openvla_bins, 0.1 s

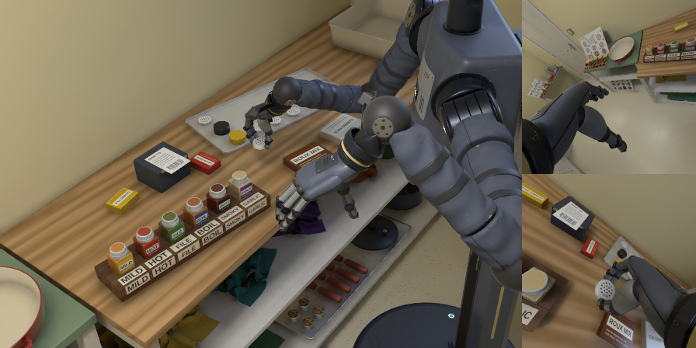R -3 -94 1927, 6 79 61, -68 -41 60, 37, tips 15 18 125, 24 70 126, 6 70 125, -10 43 56, -22 42 50. L 98 68 1173, 6 79 61, 100 -4 -5, 96, tips 15 12 123, 21 -106 124, 4 -106 125, -13 -107 122, -28 -104 102. Base. Camera 1238, -6 -79 -61

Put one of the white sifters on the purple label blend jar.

119 139 114 128 119 121 60 128 128 128 128 128 128 128 128 128 128 128 128 128 128 128 128 128 128 128 128 128 255 128 128 128 128 128 128 128 128 128 128 128 128 128 128 128 128 128 128
